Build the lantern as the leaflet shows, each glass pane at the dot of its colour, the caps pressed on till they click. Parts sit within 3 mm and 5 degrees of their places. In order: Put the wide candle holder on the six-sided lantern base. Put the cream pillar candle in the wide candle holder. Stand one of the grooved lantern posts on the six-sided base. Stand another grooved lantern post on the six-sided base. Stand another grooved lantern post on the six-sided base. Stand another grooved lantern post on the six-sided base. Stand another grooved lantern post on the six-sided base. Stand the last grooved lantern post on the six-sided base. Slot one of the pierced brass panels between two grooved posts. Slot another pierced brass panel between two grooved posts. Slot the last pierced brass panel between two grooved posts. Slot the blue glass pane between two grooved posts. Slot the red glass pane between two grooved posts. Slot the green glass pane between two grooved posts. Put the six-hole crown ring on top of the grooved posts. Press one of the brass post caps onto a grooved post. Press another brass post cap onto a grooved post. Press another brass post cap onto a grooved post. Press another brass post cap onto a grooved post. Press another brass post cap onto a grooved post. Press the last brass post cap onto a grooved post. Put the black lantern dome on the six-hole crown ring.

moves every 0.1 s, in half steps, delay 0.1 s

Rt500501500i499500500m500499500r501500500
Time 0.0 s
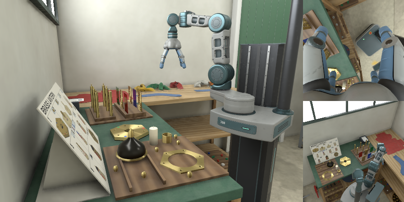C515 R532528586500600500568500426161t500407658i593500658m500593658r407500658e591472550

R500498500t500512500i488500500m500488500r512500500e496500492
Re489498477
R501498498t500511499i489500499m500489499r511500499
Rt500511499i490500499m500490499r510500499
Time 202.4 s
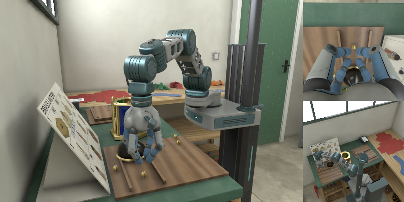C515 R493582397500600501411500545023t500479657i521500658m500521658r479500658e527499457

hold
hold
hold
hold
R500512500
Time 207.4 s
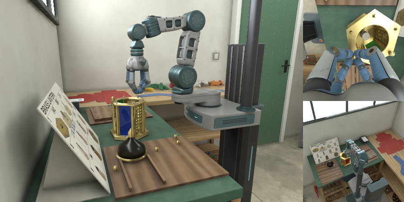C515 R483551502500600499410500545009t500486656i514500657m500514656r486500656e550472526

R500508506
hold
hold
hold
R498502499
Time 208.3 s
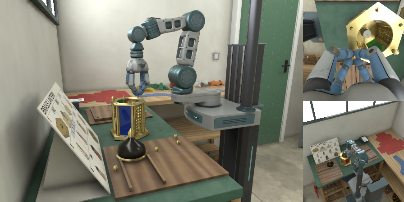C515 R483554503500600500411500545009t500486656i514500657m500514656r486500656e550472526

R500510500
R502510501
R502512501
R500512500
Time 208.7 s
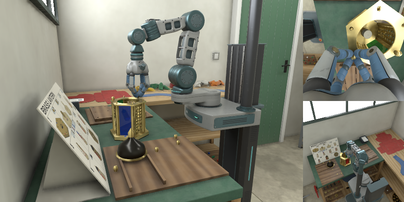C515 R483556503500600500411500545009t500486656i514500657m500514656r486500656e549472526

R500512500
R500516500
R500520500
Ri478500486m500479487r521500487
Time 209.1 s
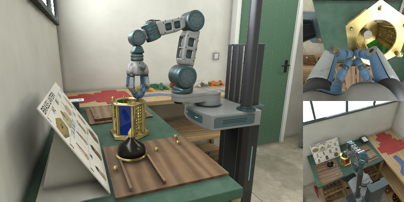C515 R483557503499600499411499545009t500486656i514500656m500514656r486500656e549472526

R500500500
hold
hold
hold
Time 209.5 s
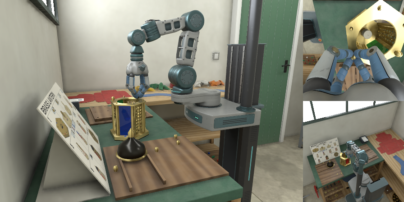C515 R483556503500600500411500545009t500486656i514500656m500514656r486500656e549472526

hold
hold
R500500500
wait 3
Rt500509495i484500491m500485491r515500491
Rt500503499i495500498m500496498r505500498
Rt500499500i501500500m500501500r499500500
Rt500497500i503500500m500503500r497500500
hold
Rt500498500
Rt500499500
Ri502500500m500502500r498500500
R500498500t500498501i503500501m500503501r497500501
R500488500i503500501m500504501r497500501
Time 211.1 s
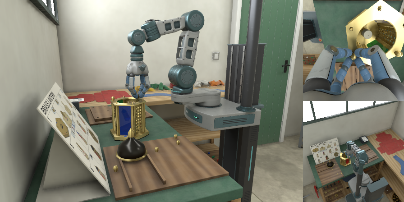C515 R483556503500600500411500545017t500482656i518500657m500517657r482500656e549472526

R501480498t500498501
R502476494t500498500i502500500r498500500
R505476485
R513476462t500499500r499500500
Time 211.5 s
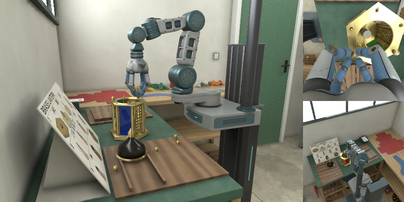C515 R483552502500600500411500545023t500479657i521500657m500521657r479500657e550472526

R520478437
R525486416
R530496402
R533512399
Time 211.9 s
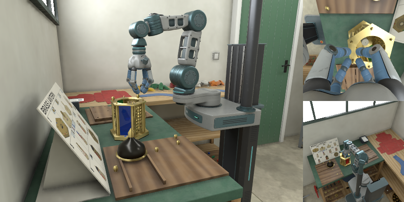C515 R487549490500600500411500545024t500478657i521500657m500521658r479500657e551472523

R532528401500502500500
R530542407
R529552411
R529560415498500499500
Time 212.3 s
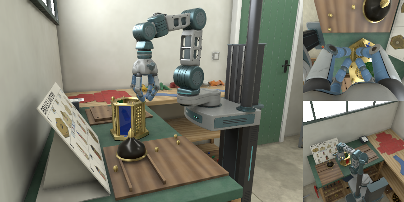C515 R494555467500600501411500546024t500478657i521500657m500521658r479500657e547471510

R528566419
R525572422
R524574426
R521570433
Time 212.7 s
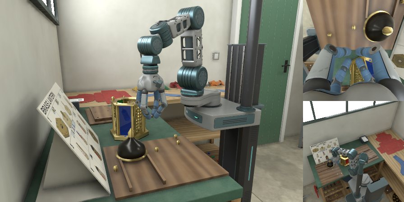C515 R500568452500600501411500546024t500478657i521500657m500521658r479500657e543472500

R519562445
R512546464
R505530480
R500514494
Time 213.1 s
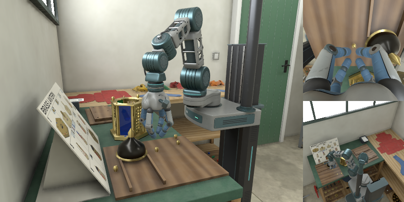C515 R504581440500600501411500546024t500478657i521500657m500521658r479500657e539475488

R501504498
hold
hold
R499512502
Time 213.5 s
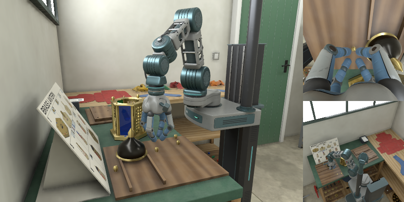C515 R504582439500600500411500546024t500478657i521500657m500521658r479500657e538476486

R499526502
R499542502
R500550500
R500544500
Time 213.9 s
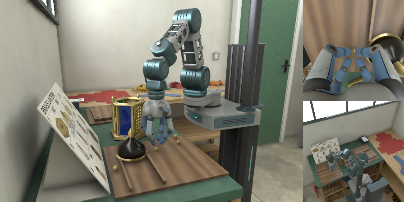C515 R504587439500600500411500546024t500478657i521500657m500521658r479500657e537477484

R500530500
R499514502
R499504502
R500500500
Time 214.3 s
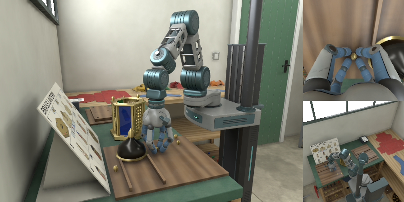C515 R504594439500600500411500546024t500478657i521500657m500521657r479500657e534479481

Rt500504500i495500500m500495500r504500500
hold
Rt500504500m500495500r505500500
Rt500504500i495500500m500495500r505500500
Rt500502500i498500500m500498500r502500500
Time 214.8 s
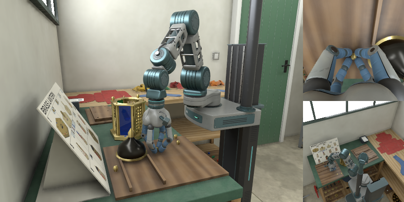C515 R504594439500600500411500546016t500483657i517500657m500517658r483500657e534479481

Rt500504498i493500497m500492496r506500497
Rt500509495i484500491m500484491r515500492
Rt500513492i478500486m500477486r521500487
Ri478500487r521500487
